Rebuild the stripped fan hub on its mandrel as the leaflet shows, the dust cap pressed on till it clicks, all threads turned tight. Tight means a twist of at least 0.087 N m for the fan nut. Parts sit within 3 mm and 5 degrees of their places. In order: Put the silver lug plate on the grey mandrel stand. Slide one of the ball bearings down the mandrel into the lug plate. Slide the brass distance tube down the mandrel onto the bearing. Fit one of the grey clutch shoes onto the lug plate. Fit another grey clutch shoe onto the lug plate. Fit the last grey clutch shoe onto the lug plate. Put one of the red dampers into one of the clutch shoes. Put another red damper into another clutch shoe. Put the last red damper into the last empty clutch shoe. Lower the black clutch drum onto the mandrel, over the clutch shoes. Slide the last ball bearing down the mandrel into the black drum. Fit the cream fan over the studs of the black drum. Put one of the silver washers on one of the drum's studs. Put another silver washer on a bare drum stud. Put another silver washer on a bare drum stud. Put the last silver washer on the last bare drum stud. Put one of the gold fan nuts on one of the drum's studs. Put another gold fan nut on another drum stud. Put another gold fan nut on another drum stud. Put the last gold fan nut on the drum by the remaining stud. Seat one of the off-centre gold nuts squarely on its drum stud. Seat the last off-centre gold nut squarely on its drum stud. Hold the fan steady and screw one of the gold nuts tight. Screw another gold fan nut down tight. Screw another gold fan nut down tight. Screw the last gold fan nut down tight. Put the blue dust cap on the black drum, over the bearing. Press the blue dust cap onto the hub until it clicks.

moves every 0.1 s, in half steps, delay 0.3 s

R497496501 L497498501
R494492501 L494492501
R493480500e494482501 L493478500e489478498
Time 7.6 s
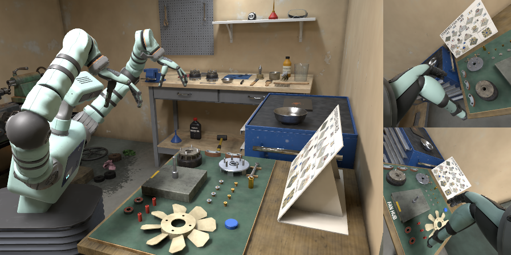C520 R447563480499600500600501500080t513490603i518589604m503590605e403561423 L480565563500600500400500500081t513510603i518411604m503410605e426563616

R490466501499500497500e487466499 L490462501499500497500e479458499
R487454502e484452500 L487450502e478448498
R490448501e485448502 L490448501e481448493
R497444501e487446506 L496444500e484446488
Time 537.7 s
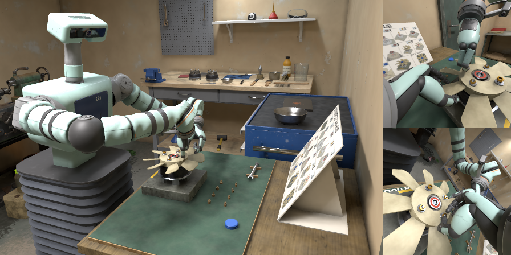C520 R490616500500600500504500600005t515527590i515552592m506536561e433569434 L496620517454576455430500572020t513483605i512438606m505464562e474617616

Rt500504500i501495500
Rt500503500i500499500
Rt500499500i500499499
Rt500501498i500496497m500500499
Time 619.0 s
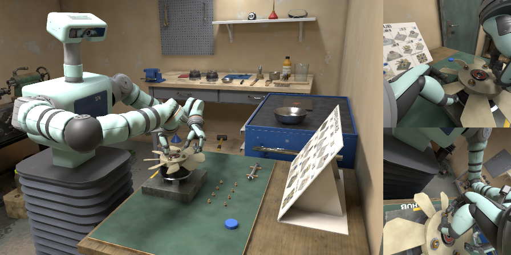C520 R474616506500600500476500597005t515527590i515552592m505536562e432568432 L496620517454576455430500572019t513482605i513438605m505464563e474617616

Rt500498499i500499499 Lt500499500
Rt500500499i500496498m500500499
Rt501503497i501493497m500500498
Rt501505497i501492496m500500497 Li500504499
Rm500500497
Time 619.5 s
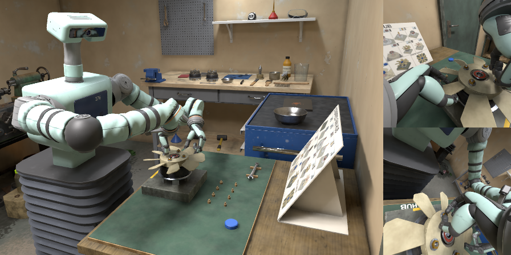C520 R474616506500600500476500597001t515530591i515550592m505536562e432568432 L496620517454576455430500572019t513482604i513439606m505464563e474617616

Ri501493497m500500497
R498496499500502500500m500500497
R498496499500508500500
R499498497500522500500m500500497
R499498497500554500500
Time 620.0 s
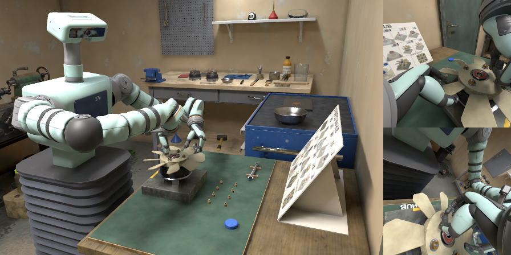C520 R474616507500600500476500597000t515530590i515549592m506536559e432568432 L496620517454576455430500572019t513482604i512439605m505464563e474617616

R498498496500582500500
R498498496500592500500t500505498m500500498
R498498496501594498500
R497498498503596499500 Lt499499501i500503500
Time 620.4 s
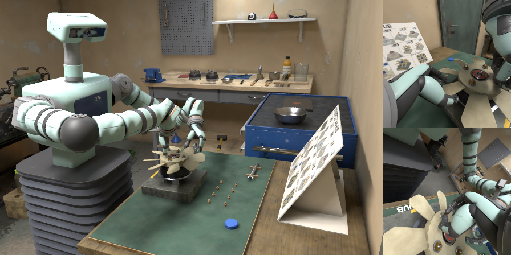C520 R474616507500600499497501600000t515530590i515549592m506537555e429566430 L496620517454576455430500572019t513482604i512439605m505464563e474617616

R497498498503594499500m500501499
R497498498501594498500
R497498501501596498500
R497498501501594498500 Lt500497499
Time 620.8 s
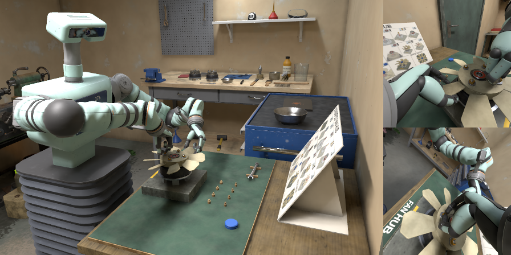C520 R474616506499600499564501577000t515530589i515549592m506537554e424554426 L496620517454576455430500572019t513483604i512439605m505464563e474617616

R497498501501594498500
R497498501500596500500e550448587 Lt500497499i501503499e501500498
R497498501498584499500 Lt500497499
R497498501498546499500
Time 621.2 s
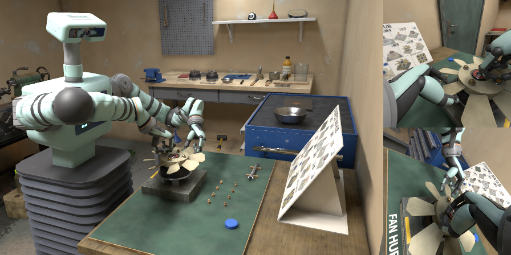C520 R473616506499600500599501516000t515530590i515548592m506537553e429549433 L496620517454576455430500572020t512484605i512439606m505464563e474617616

R497498501498514499500
R498498499
hold
R498498499500496500500t500504499i501496498 Lt500498500
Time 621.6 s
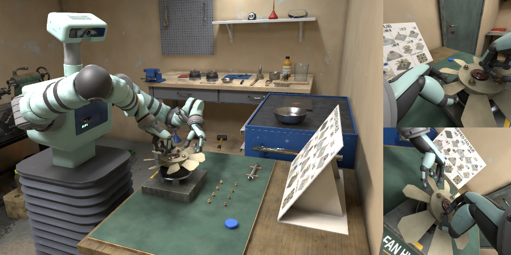C520 R473616506500600501592500461001t515530590i515548592m506537553e437540448 L496620517454576455430500572019t513482604i513438605m505464563e474617616

R498498499500482500500t500501500i500499500
R498498499500460500500t500499500i500501500
R498498499499428502500t500498500i500502500
R499498497499402502500t500498500i500503500
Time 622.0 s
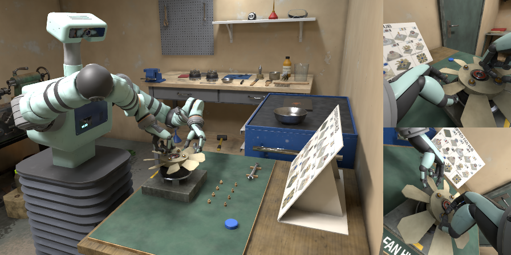C520 R473616506500600500592500461001t515529590i515548592m506537553e437540449 L496620517454576455430500572019t513482604i513439605m505464563e474617616

R499498497500394500500i500503500
R498498499503394499500
R497498501503398499500i499502500m500500501 Lt500498500i500503500
R499496502503402499500
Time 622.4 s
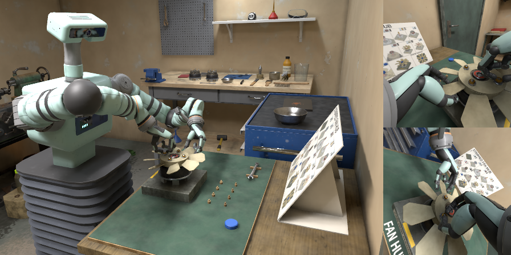C520 R474616506499600499599501511003t515528590i515550592m506537553e431549435 L496620517454576455430500572019t513482604i513439605m505464563e474617616

R502496501500402500500e504556493
R502496501502396501500
R499498502503392502500m500499504 Li500504500
R498498503504396500500
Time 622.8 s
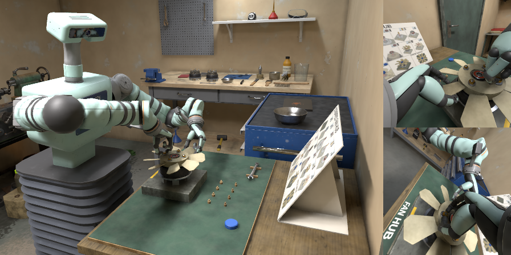C520 R473617506499600499563502578005t515527590i515553592m506537553e424554426 L496620517454576455430500572019t513483604i513439605m505464563e474617616

R498498503503432499500i500499499
R498496503500476500500 Li500503500
Lt500498500
Rm500500501 Li500503499
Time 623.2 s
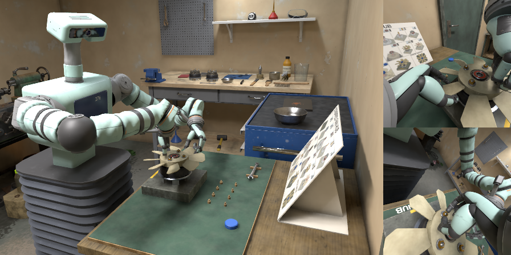C520 R474616506500600500488500599005t515527590i515553592m506537557e430568430 L496620517454576455430500572019t513483604i513439606m505464563e474617616

Rt500501500i500498500m500500505
Rt500504500i501495500
hold
Ri500501500
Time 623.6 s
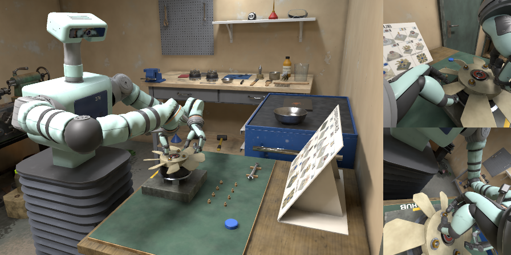C520 R474616506500600500478500597005t515527590i515552591m506536558e431569432 L496620517454576455430500572019t513483604i512439606m505464563e474617616

Rt500503500
hold
Rt500503500
Rt500499500i500499500
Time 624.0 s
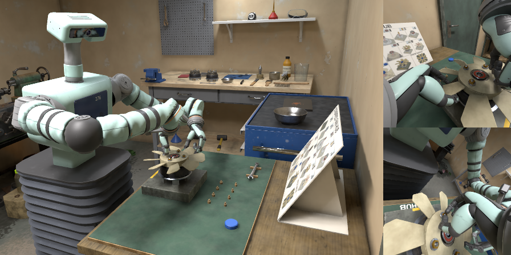C520 R474616507500600500478500597000t515530590i515550592m506536562e431568432 L496620517454576455430500572019t513483605i512439605m505464563e474617616

Rt500501499i500496499m500500499
Rt500502498i500496498m500500497
Ri501496498
R498498499500504500500m500500497
R497498498500514500500t501503498m500500497
R497498498500544500500t501504498i501495498
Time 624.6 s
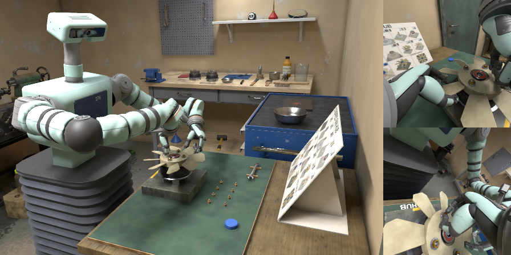C520 R474616506500600500478500598000t515532590i515551592m506536561e431568432 L496620517454576455430500572019t513483605i512439605m505464563e474617616

R498498499500576500500m500500497
R497498498500590500500t501505498i501494498
R497498498501594498500m500500497
R497498498501594498500
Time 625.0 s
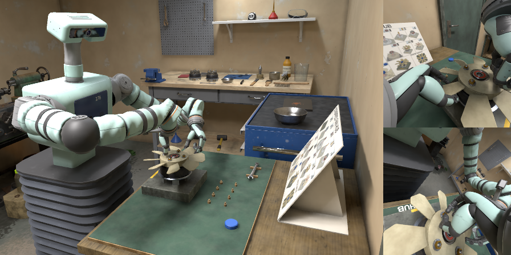C520 R474616506500600500494500600000t515532590i515551591m506537558e429567430 L496620517454576455430500572019t513483605i512439605m505464563e474617616

R496498500501592498500
R497498501501592498500m500501499
R498498499501594498500
R498498499501596498500 Li501503500
